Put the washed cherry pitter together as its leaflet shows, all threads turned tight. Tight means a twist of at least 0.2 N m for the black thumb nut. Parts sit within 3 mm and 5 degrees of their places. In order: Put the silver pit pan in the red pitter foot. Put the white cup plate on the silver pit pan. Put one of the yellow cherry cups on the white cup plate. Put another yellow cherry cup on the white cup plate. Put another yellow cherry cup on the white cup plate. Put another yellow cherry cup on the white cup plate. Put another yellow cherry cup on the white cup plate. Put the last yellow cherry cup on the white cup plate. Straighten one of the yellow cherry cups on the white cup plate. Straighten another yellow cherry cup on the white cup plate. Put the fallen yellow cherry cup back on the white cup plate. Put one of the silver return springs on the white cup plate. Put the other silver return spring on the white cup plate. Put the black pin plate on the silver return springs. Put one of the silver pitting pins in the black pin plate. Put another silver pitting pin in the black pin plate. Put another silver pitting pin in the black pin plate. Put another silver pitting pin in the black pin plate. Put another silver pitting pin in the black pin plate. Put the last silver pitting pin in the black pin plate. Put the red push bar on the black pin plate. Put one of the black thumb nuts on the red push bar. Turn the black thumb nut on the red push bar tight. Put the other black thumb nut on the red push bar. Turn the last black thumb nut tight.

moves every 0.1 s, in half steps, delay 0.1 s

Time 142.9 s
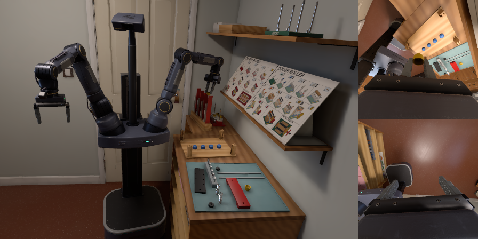C522 R365608488500600500405500470110e363537566 L562601643479594473579500438029e512537614

hold
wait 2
L500500500
L500502500
hold
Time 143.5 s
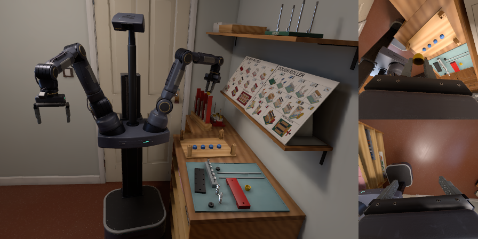C522 R365608488500600500405500470110e363537566 L562601644479594473579500438029e513537614

hold
hold
B497501500
B488502500
B475504499
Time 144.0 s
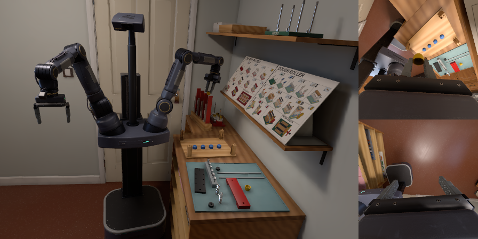C522 R365609489500600500405500470110e362537567 L562601645479594473579500438029e512537616

B462507499
B451509499
B442510499
L501500502 B438511499
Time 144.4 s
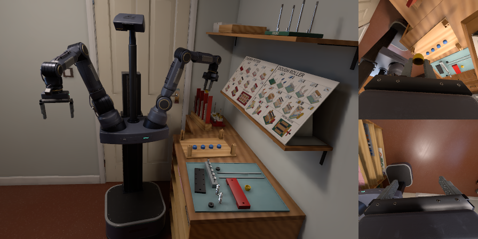C522 R362608510500600500404500471110e359537587 L560601665479594473579500438029e510537635

B436512499
B438511499
B442511498
B447510499
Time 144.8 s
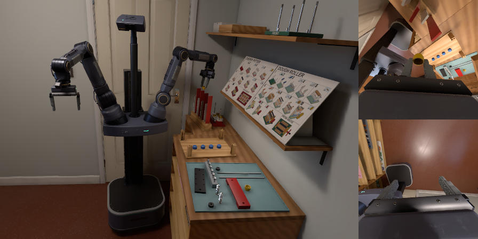C522 R358608537500600500404500471110e356537614 L557601691479594473578500438029e507537661

B457508499
B469505499
L498498494502500499500 B482503499
hold
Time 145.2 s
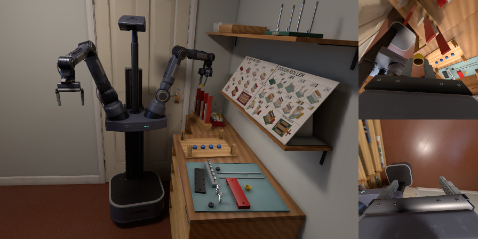C522 R356608552500600499404500471110e355537628 L555601706479594473578500438029e505537675

hold
hold
hold
L499500504
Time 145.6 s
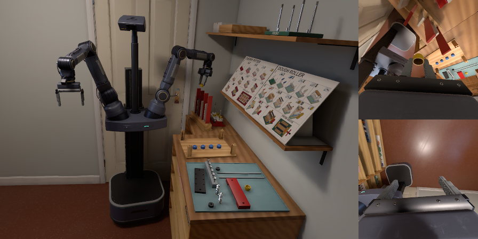C522 R356608551500600500404500471110e355537628 L555601705479594474578500437029e505537675

hold
hold
hold
L516506510
L537512522
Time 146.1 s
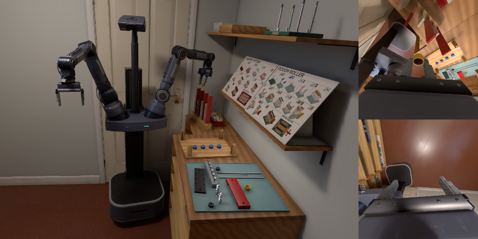C522 R356608551500600500404500471110e355537628 L556601705479594474578500437029e507537676

L567524537
L593538547
L609558544
L612574535
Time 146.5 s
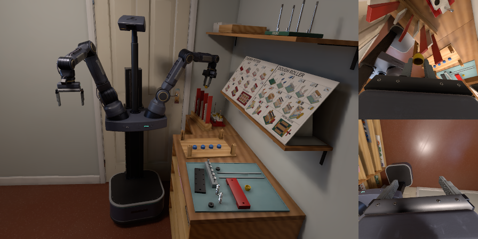C522 R356608551500600500404500471110e355537628 L571607713478594473578500438029e528549679

L604592527
L588600524
L563598517
L542592512
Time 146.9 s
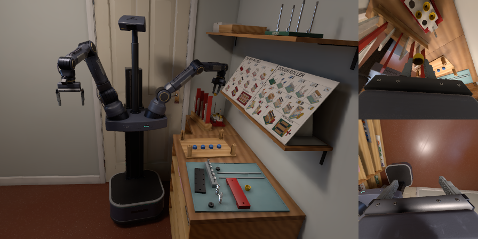C522 R356608551500600500404500471110e355537628 L592627719478594473578501437029e545568686

L523582505
L509576503
L501576502
L498572501
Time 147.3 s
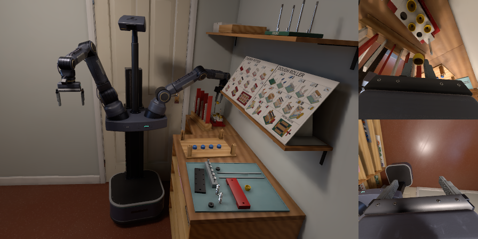C522 R356608551500600500404500471110e355537628 L596645720479594473578500438029e549575688

L498572501
L500572500
L500574500
L498570501
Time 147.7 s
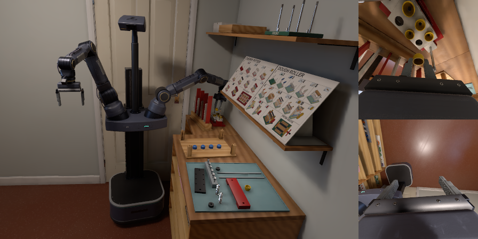C522 R356608551500600500404500471110e355537628 L597660720479594473578500438029e552581688

L496560501
L498544501
L498524501
hold
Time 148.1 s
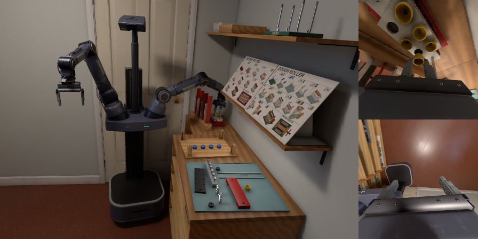C522 R356608551500600500404500471110e355537628 L596672720479594473578500438029e554586689

L498500501
hold
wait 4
L498496501
hold
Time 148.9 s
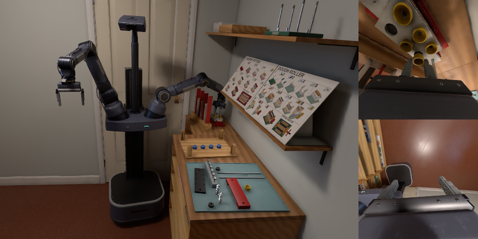C522 R356608551500600500404500471110e355537628 L596673720479594474578500438029e554586689

L497496499
hold
hold
L496500501500498500500
L496504501
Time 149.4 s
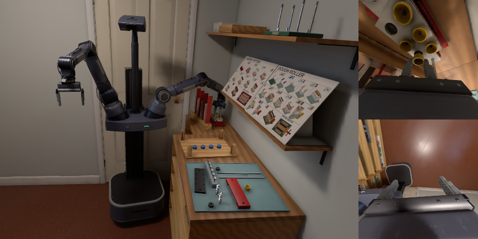C522 R356608551500600500404500471110e355537628 L596673720479594474578500438029e554586689

L498510501
L498516501
L498514501
L498510501
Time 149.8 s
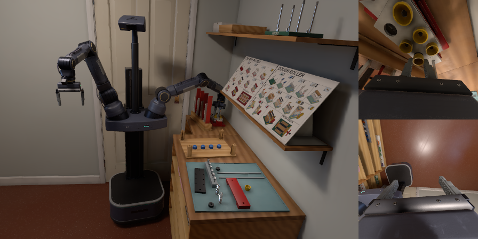C522 R356608551500600500404500471110e355537628 L596675720479594473579500438029e554587689

hold
L497510499
hold
hold
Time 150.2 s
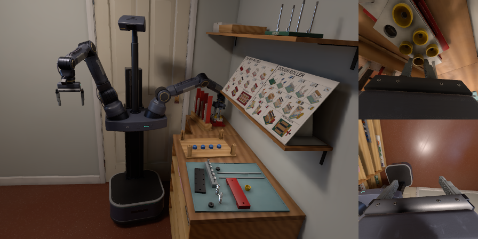C522 R356608551500600500404500471110e355537628 L596675720480594473579500438029e554588689

L497500497
L497492497
L497484499
L498480501
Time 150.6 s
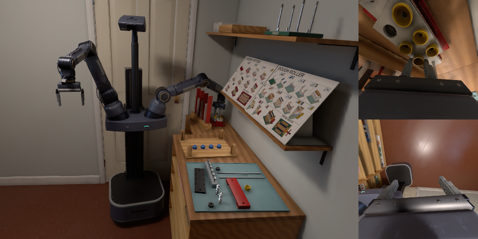C522 R356608551500600500404500471110e355537628 L596675720479594473579500438029e554587689

L498486501
hold
hold
hold
L498498501503496497500
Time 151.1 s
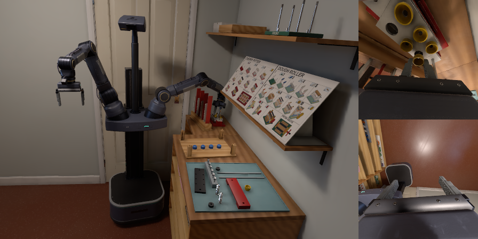C522 R356608551500600500404500471110e355537628 L596672720479594473579500438029e554586689

L498500501507492496500
L498500501512488492500
L500500500514484491500
L500498500512486492500
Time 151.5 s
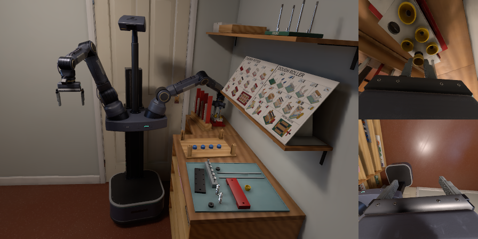C522 R356608551500600500404500471110e355537628 L596673720486597479584500445029e553581686

L500500500510490492500
hold
L498498501
hold
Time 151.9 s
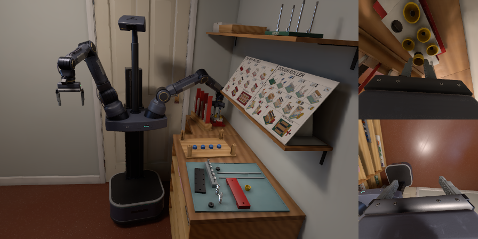C522 R356608551500600500404500471110e355537628 L596673720490598483586500449029e552578683

hold
L498502501
L498506501502498499500
L498512501
L498514501
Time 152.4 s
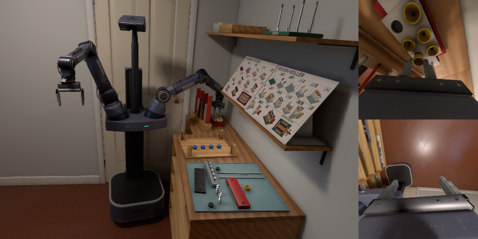C522 R356608551500600500404500471110e355537628 L596674720490598483586500449029e552579683

L498514501
L498510501
L498506501
hold
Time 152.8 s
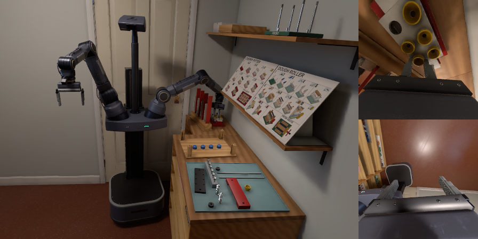C522 R356608551500600500404500471110e355537628 L596677720490598483586500450029e553580683

hold
L498500501500500500510
L498500501500500500508
hold
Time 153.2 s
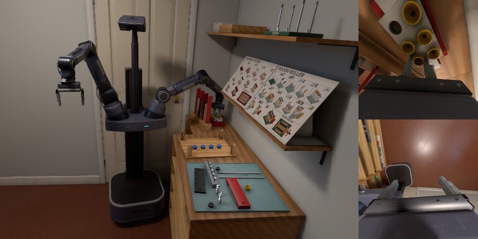C522 R356608551500600500404500471110e355537628 L596677720490598483586501450037e553580683

hold
hold
L498486501
L498468501
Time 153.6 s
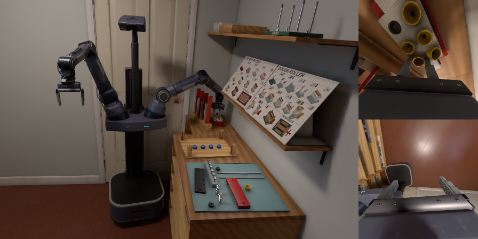C522 R356608551500600500404500471110e355537628 L596676720490598483586501450037e553580683

L498438501
L497404499
L495380497
L489370493500500500505
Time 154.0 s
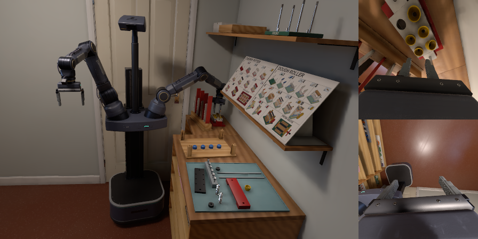C522 R356608551500600500404500471110e355537628 L596658720490598484586500450037e548571682

L483368487502502499500
L475370481503504497500
L468374473505506496500
L459374465507506496500
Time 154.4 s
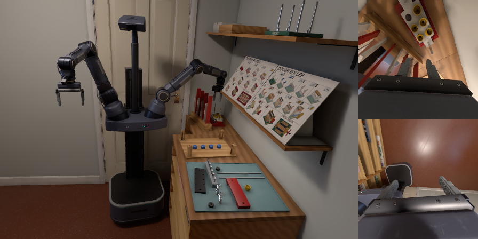C522 R356608551500600500404500471110e355537629 L593634717491599486585500448042e540560679

L451390453507506496500
L442410439507508496500
L436436422507508496500
L431464407509508495500
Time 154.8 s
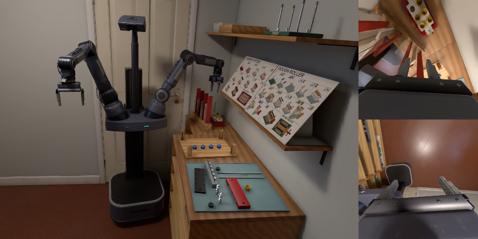C522 R356608551500600500404500471110e355537629 L580612703495600492582500443042e514540674

L431490394509508495500
L438508390509508495500
L452524381508508493500
L469534380506508494500
